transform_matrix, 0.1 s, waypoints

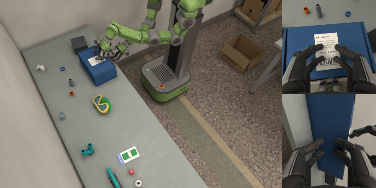R 602 4 72, 91 2 -41, 41 1 91, 23, tips 18 -20 146, 18 19 146, -18 19 146, -18 -20 146. L 692 -2 137, 58 -6 -81, -10 -99 0, 28, tips 18 22 147, 18 -22 147, -18 -20 146, -18 21 147. Base. Camera 1032 1111 1378, -29 -45 -84, -85 53 1
right matrix: -0.023 0.408 0.913 0.602 1.000 0.007 0.022 0.004 0.003 0.913 -0.408 0.072; gripper: 0.023; thumb: 0.018 -0.020 0.146; index: 0.018 0.019 0.146; middle: -0.018 0.019 0.146; ring: -0.018 -0.020 0.146
left matrix: 0.811 -0.102 0.576 0.692 -0.081 -0.995 -0.062 -0.002 0.580 0.004 -0.815 0.137; gripper: 0.028; thumb: 0.018 0.022 0.147; index: 0.018 -0.022 0.147; middle: -0.018 -0.020 0.146; ring: -0.018 0.021 0.147
base: 0.000 0.000 0.000

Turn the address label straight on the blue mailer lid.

right matrix: -0.028 0.410 0.911 0.602 1.000 0.011 0.026 0.003 0.000 0.912 -0.411 0.071; gripper: 0.024; index: 0.018 0.020 0.146; middle: -0.018 0.020 0.146; ring: -0.018 -0.020 0.147
left matrix: 0.786 -0.102 0.610 0.671 -0.080 -0.995 -0.062 -0.003 0.613 0.000 -0.790 0.129; gripper: 0.029; thumb: 0.018 0.021 0.146; index: 0.018 -0.022 0.146; middle: -0.018 -0.025 0.147; ring: -0.018 0.024 0.148
